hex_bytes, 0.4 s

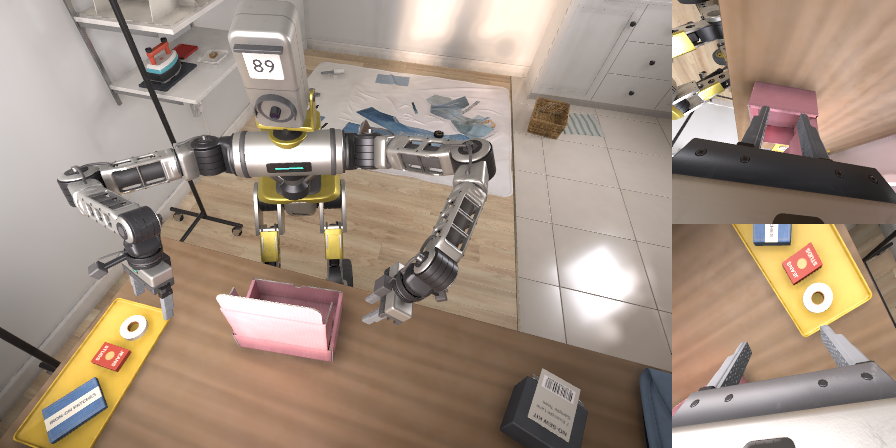R -412 712 379, -15 95 -28, -81 4 58, 97. L 75 713 361, -50 87 7, -20 -4 -98, 40. Base. Camera 850, 0 76 65, 100 0 0

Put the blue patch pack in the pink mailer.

C4C9179D07487879DB1E28107FC80D81A7F7758A2B800800800
